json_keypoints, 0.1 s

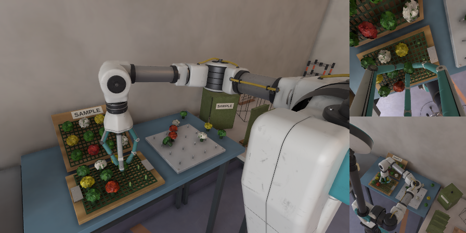R 471 143 885, 0 0 -100, -77 -64 0, 25, tips 0 -17 197, 18 11 198, -16 9 198. Base. Camera -32 310 1345, 71 -53 -47, -57 -82 6
{"arm": {"points": [471.4, 142.7, 1004.8, 488.7, 157.5, 884.8, 454.0, 128.8, 884.7], "thumb": [0.0, -17.4, 197.1], "index": [17.8, 10.9, 197.8], "middle": [-16.0, 9.1, 198.0]}, "base": [0.0, 0.0, 0.000]}

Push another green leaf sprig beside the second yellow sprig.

{"arm": {"points": [471.2, 142.0, 991.0, 488.0, 156.0, 871.0, 454.1, 128.1, 871.0], "thumb": [0.0, 9.8, 186.7], "index": [-18.4, -11.9, 179.4], "middle": [19.9, -11.0, 180.5]}, "base": [-0.1, -0.1, 0.000]}
